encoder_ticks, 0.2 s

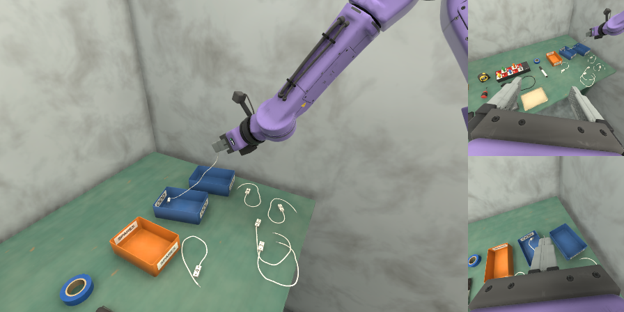R joints 165 32 -36 119 17 33 138, 456 -621 237, 55 -61 -58, -74 -67 0, 0. L joints 127 51 71 121 101 34 -15, 487 6 403, 40 -76 -52, -92 -35 -19, 94. Torso joints 778. Camera 516 -59 540, -16 -85 -51, -98 18 0
3930,2407,1643,3398,2243,2427,3617,0,3491,2631,2852,3420,3192,2433,1873,94,778

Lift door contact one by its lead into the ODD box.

3940,2408,1631,3416,2215,2434,3631,0,3491,2630,2852,3420,3191,2432,1874,94,779
